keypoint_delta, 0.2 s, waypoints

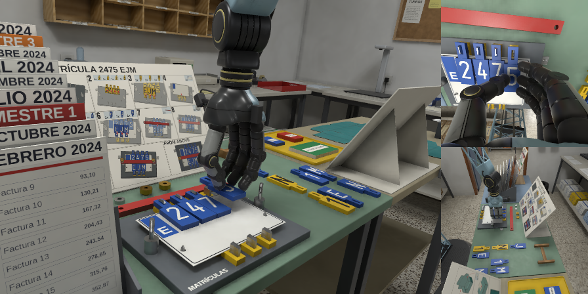R 36 251 640, 1 100 0, 72 -1 69, 12, tips 0 -21 176, 30 15 178, 0 15 178, -30 15 178. Base. Camera 335, 3 29 96, 100 -9 0

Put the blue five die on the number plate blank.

R501501500507499508490500492t500532483i500483492m500483492r500483492
